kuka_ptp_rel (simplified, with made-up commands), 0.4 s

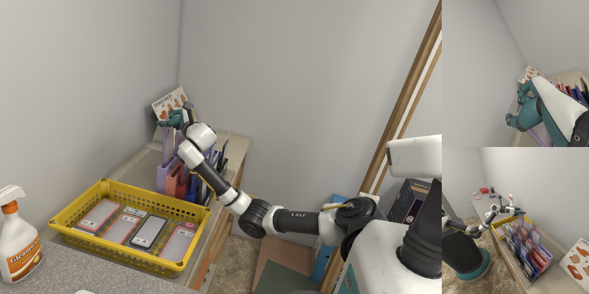R joints 46 30 85 -24 -62 106, 631 -553 1233, 93 -19 -31, -12 -97 22, 39, tips 16 20 124, 21 42 63, 3 106 125, -10 38 59, -21 38 54. Torso joints 341. Base. Camera 316 398 1650, 9 -89 -45, -98 -17 13

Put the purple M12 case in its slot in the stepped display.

PTP_REL {A1 -0.37, A2 0.60, A3 -0.29, A4 1.32, A5 -0.21, A6 1.57}
GRIP(24.3)
